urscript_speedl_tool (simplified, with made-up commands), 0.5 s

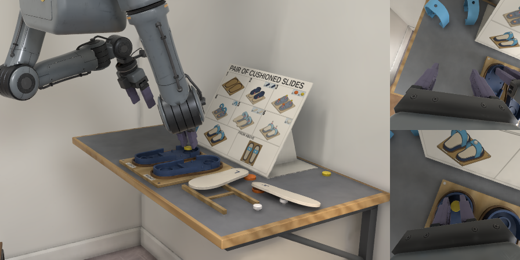R -13 512 1716, 22 88 41, 88 0 -47, 25. L -168 409 1845, 33 90 29, 67 0 -75, 76. Base. Camera 1361, 0 26 96, 100 -1 0

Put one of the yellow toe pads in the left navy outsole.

right: speedl(in_tool([-0.008, -0.001, 0.015, 0.00, 0.00, 0.00]), a=5)
right: rq_move(147)
left: speedl(in_tool([0.000, 0.000, 0.000, 0.00, 0.00, 0.00]), a=5)
left: rq_move(48)
set_base([0.000, 0.000, 0.000])
